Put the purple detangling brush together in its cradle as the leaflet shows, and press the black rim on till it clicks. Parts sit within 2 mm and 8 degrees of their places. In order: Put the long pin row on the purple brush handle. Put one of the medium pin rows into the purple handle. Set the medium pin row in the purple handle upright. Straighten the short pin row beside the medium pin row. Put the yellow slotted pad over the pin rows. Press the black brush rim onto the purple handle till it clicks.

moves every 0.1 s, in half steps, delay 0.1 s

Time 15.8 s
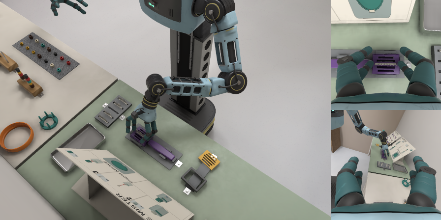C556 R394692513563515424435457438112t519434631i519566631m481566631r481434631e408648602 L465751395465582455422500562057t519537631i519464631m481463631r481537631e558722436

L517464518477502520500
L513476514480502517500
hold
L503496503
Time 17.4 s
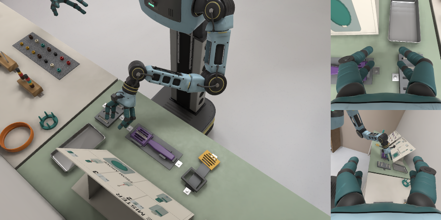C556 R394692513563515423435457438112t519434631i519566631m481566631r481434631e408648602 L441746408458574447422501562054t519535631i519465632m481465631r481535631e538727441

L429500535
L445500525504502499500
L460500520
L477500512
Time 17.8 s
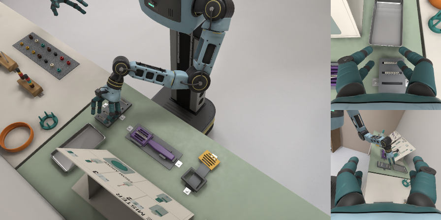C556 R394692513563515423435457438112t519434631i519566631m481566631r481434631e409648602 L428746414459575448422501562054t519535631i519465631m481465631r481536632e524726444

hold
hold
hold
hold
L503508501
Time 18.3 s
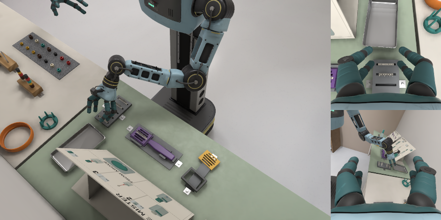C556 R394692513563515423435457438112t519434631i519566631m481566631r481434631e409648602 L424746416459576449422500563054t519535631i519465631m481465631r481536632e521726445

L501518502500498500500
L501526502
L503526501t500495500i500505500m500505500r500495499
L503522501
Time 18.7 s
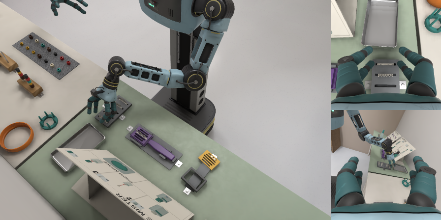C556 R394692513563515423435457438112t519434631i519566631m481566631r481434631e409648602 L424749416460576449422500562054t519535631i519465631m481465631r481536632e521726445

L503516501i500505500m500505500
Lt500499500i500502500m500502500r500498500
Lt500499500i500502500m500502500r500498500
Li500502500
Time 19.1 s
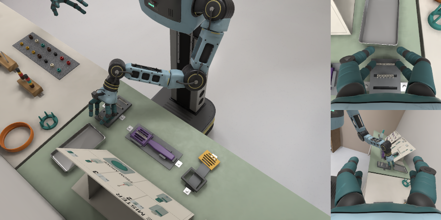C556 R394692513563515424435457438112t519434631i519566631m481566631r481434631e409648602 L424752416460576448422500562045t519530631i519469631m481469631r481531631e521727446

hold
L504498499i500501500
hold
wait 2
L503482501
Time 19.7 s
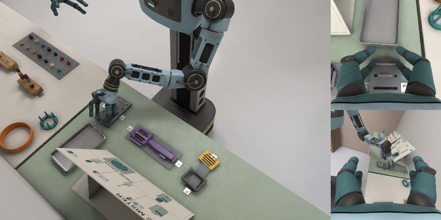C556 R394692513563515424435457438112t519434631i519566631m481566631r481434631e409648602 L424752416460576448422500562043t519530631i519471631m481470631r481530631e521727446

L504466499e494490487
L515450489504500499500e497486480
L532446476509500495500e506484473
L557458455515500489500e519484468
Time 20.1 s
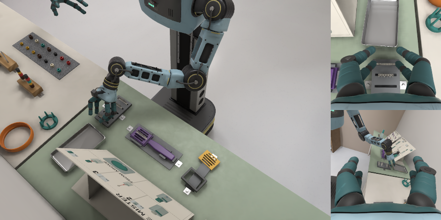C556 R394692513563515424435457438112t519434631i519566631m481566631r481434631e409648602 L425748415460576449422500562043t519530631i519471631m481470631r481530631e521726445

L576474438521500482500
L589490427525500479500
L594498424526500478500
L593500426528500478500
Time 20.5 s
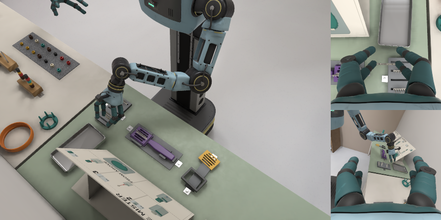C556 R394692513563515424435457438112t519434631i519566631m481566631r481434631e408648602 L436743406466584457422500562043t519530631i519471631m481470631r481530631e525724439

L590500429528500478500
L584504436528500476500e519472464
L574508443526500478500
L564516459521500482500
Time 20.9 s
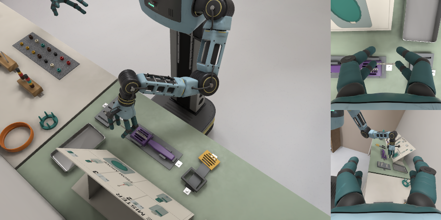C556 R394692513563515423434457438112t519434631i519566631m481566631r481434631e408648602 L451743395477593472422500562043t519530631i519471631m481470631r481530631e531721434

L551522476514500487500
L537526492
L524526502
L512518504502500499500
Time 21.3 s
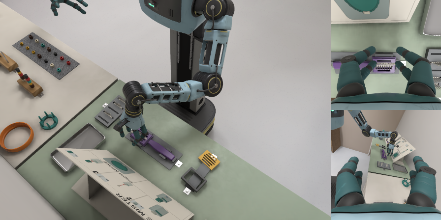C556 R394692513563515423435457438112t519434631i519566631m481566631r481434631e408648602 L460747390486597482422500562043t519530631i519471631m481470631r481530631e533719431

hold
hold
hold
hold
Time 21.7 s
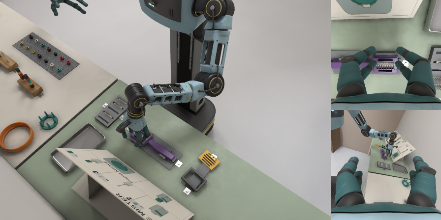C556 R394692513563515424435457438112t519434631i519566631m481566631r481434631e408648602 L461749390486598483422500562043t519530631i519471631m481470631r481530631e535720432

L507502502504500507500
L509506501510500511500
L509508501
L506510500504500507500
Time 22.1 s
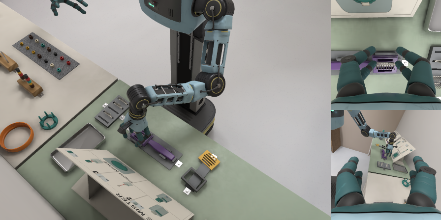C556 R394692513563515424435457438112t519434631i519566631m481566631r481434631e408648602 L462750390482597486422495562043t519530631i519471631m481470631r481530631e536720432

L506506500498498507500
L506502500491498511500
L510498503482498517500
L513496506475498521500
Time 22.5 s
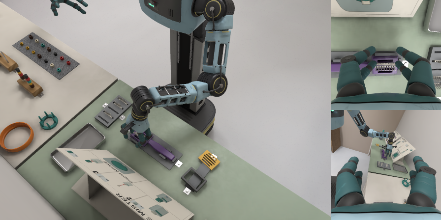C556 R394692513563515424435457438112t519434631i519566631m481566631r481434631e408648602 L462751390478596484422492562043t519530631i519471631m481470631r481530631e538722433

L513496508474498522500
L511496507474498517500
L506498506477498508500
L503502508479498501500
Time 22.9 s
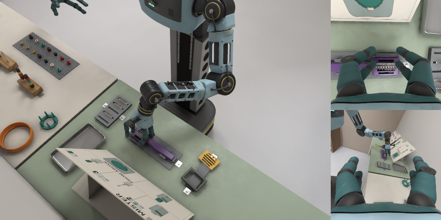C556 R394692513563515424435457438112t519434631i519566631m481566631r481434631e408648602 L464750391468590471422492562043t519530631i519471631m481470631r481530631e547725438

L501502508480500498500
L503502508484500501500r500499500
L504502507485500505500
L507504508486500509500t500504500i500496500m500496500r500503500e527504510
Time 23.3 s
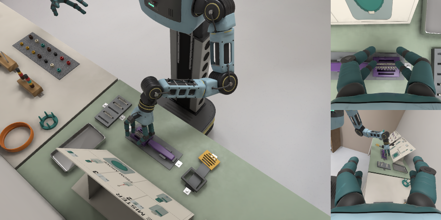C556 R394692513563515424435457438112t519434631i519566631m481566631r481434631e408648602 L464751392468586460422500562043t519530631i519471631m481470631r481530631e550727440

hold
hold
L503500501499500503500
L503496501
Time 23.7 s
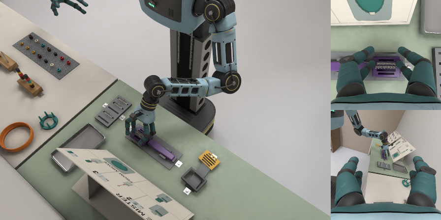C556 R394692513563515424435457438112t519434631i519566631m481566631r481434631e408648602 L464751393465582455422500562050t519533631i519467631m481467631r481532631e553727441

L503484503495500504500
L506472506490500508500
L513466513482500515500
L517466518477502520500
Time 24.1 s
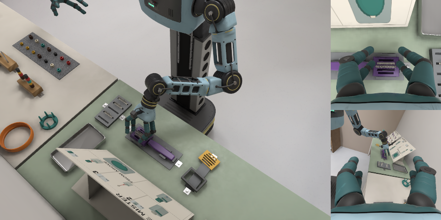C556 R394692513563515424435457438112t519434631i519566631m481566631r481434631e408648602 L464749393463581453422500562050t519533631i519467631m481467631r481533631e554727441

L515474514480502517500
hold
hold
hold
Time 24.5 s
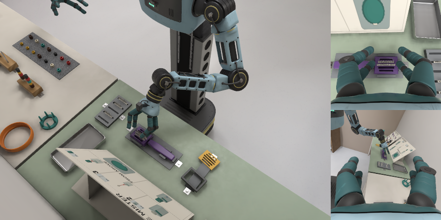C556 R394692513563515424435457438112t519434631i519566631m481566631r481434631e408648602 L466744395456571445422500563050t519533631i519467631m481467631r481533631e561728445

hold
hold
L493500522t500502500i500498500m500498500r500502500
L481500544502500499500
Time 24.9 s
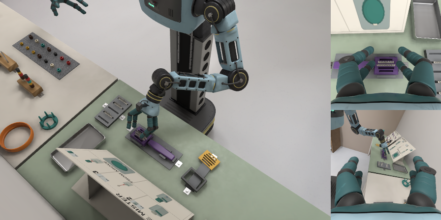C556 R394692513563515424435457438112t519434631i519566631m481566631r481434631e408648602 L466744395456571445422500563050t519533631i519467631m481467631r481533631e561728445

L466502568e465516514
L459502584503500497500e455520517
L452504594e447522524
L452504601e443524530
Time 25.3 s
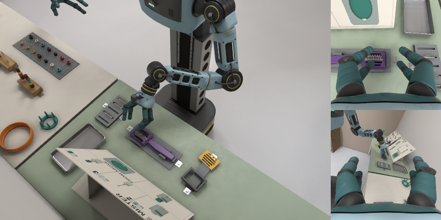C556 R394692513563515424435457438112t519434631i519566631m481566631r481434631e408648602 L460745407457572446422500563054t519535631i519465631m481465631r481534631e556730447

L451504603504500499500e439522533
L451502599e439520533
L455502591504500499500e441516533
L460504581e447512531
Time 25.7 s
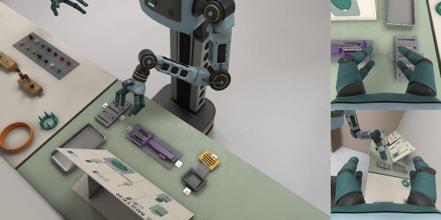C556 R394692513563515424435457438112t519434631i519566631m481566631r481434631e408648602 L452745422458573447422500562054t519535631i519465631m481465631r481534631e546734452

L467504570503500497500
L474502560
L478500548504500499500
L485500537
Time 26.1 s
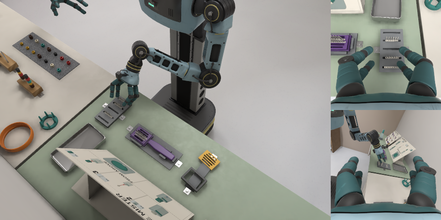C556 R394692513563515424435457438112t519434631i519566631m481566631r481434631e408648602 L445746435459575448422501562054t519535631i519465631m481465631r481534631e538736457

L491500522502500499500
L498500511
hold
hold
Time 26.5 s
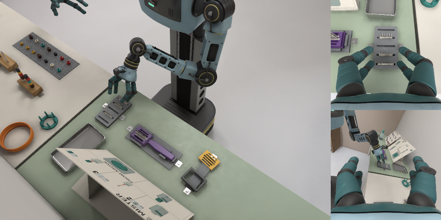C556 R394692513563515424435457438112t519434631i519566631m481566631r481434631e408648602 L443746439459575448422500562054t519535631i519465631m481465631r481534631e535736459

L504508499
L504518499
L502526499
L503526501t500495500i500505500m500505500r500495500
L503520501
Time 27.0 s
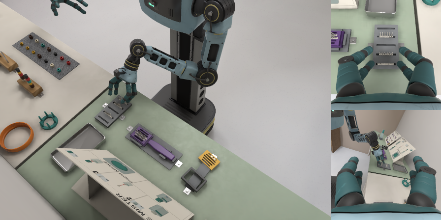C556 R394692513563515424435457438112t519434631i519566631m481566631r481434631e408648602 L443748439459576449422500562054t519535631i519465631m481465631r481534631e536737460

L504516501i500505500m500505500
Lt500499500i500502500m500502500r500498500
Lt500499500i500502500m500502500r500498500
hold
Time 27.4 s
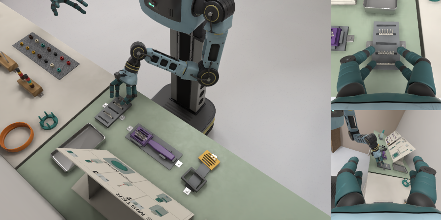C556 R394692513563515424435457438112t519434631i519566631m481566631r481434631e408648602 L443752439459575448422500562045t519531631i519470631m481469631r481530631e537737460

Li500502500
Lt500499500m500502500
Li500500499m500501500
Li500499500
Li500499500
L502490499
L502474499m500501500e489496491
L508456493499500503500e492494484
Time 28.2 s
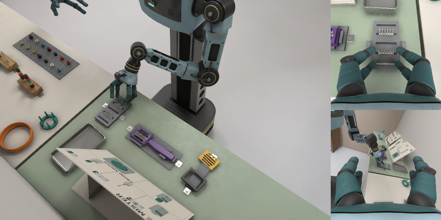C556 R394692513563515424435457438112t519434631i519566631m481566631r481434631e408648602 L443752439459576449422500562043t519530631i519471631m481470631r481530631e537737460

L520446478495500504500r500499501
L537450454489500510500
L557466430482500515500
L568482416477500518500r500499500
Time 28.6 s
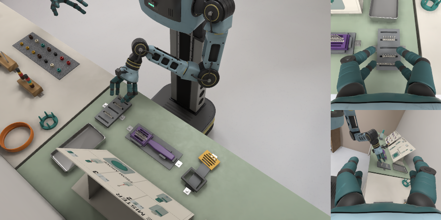C556 R394692513563515424434457438112t519434631i519566631m481566631r481434631e408648602 L445744436458573447422500562043t519530631i519471631m481470631r481530631e538736457

L577492409475500519500e623474465
L577496409474500522500m500502500e628462467
L575498409472500522500e626454472
L570502415472500522500r500499499e615450484
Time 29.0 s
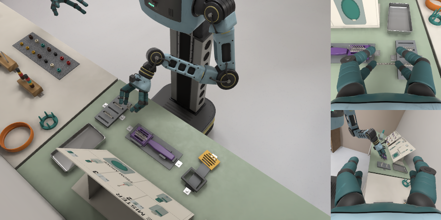C556 R394692513563515424435457438112t519434631i519566631m481566631r481434631e408648602 L457741421450560438422500562043t519529631i519471631m481470631r481530632e557732452

L562504422472500522500e599454498
L552510434475502519500e574472519
L536520445480502515500e546492535
L522526459486500509500e520508540
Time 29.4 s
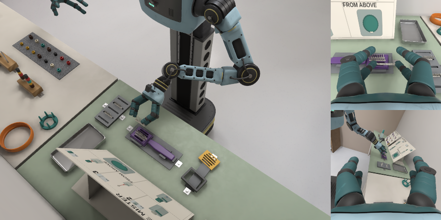C556 R394692513563515424435457438112t519434631i519566631m481566631r481434631e408648602 L468742407443543430422500563043t519529631i519471631m481471631r481530631e575725451

L507528472e500516536
L501522483e492516526
L500514494m500501499r500498500
hold
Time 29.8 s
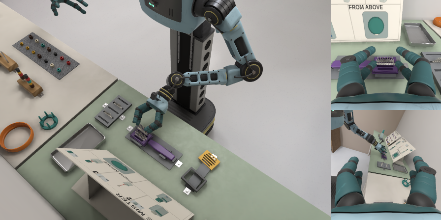C556 R394692513563515424435457438112t519434631i519566631m481566631r481434631e408648602 L470746401441536428422500563043t519529631i519471631m481471631r481530631e577726457

hold
hold
L503500501
L503500503e498508513
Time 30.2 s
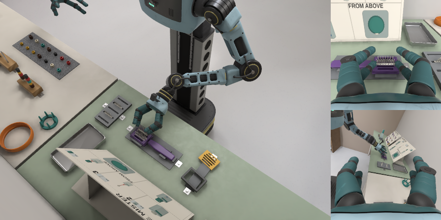C556 R394692513563515424435457438112t519434631i519566631m481566631r481434631e408648602 L470747401442536427422501563043t519529631i519471631m481471631r481529631e577727458

hold
Lm500501500
hold
hold
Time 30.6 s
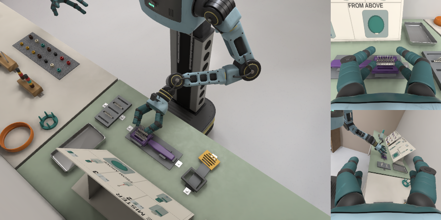C556 R394692513563515424435457438112t519434631i519566631m481566631r481434631e408648602 L470747401442536427422501563043t519529631i519471631m481470631r481529631e576728459

L504502499504500507500e501504515
L505506496509502514500m500502501e503506527
L505508496509502514500
L506508498507500508500
L503506497506500500500
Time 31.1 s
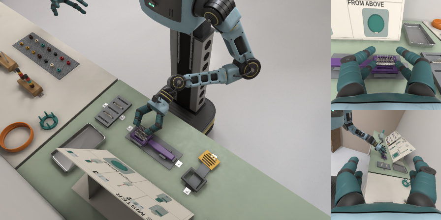C556 R394692513563515424435457438112t519434631i519566631m481566631r481434631e408648602 L470748400439536429423494563043t519529631i519471631m481470631r481529631e577729462

L503504495510500492500
L499500492518502485500
L499496490525504481500m500502499
L497498491526504478500
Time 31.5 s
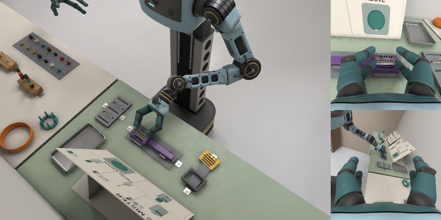C556 R394692513563515423435457438112t519434631i519566631m481566631r481434631e408648602 L470749400440541431423492563043t519529631i519471631m481471632r481529631e576728459

L497498491524504477500
L496500495514502478500
L495500497505502477500
L494502500505502477500
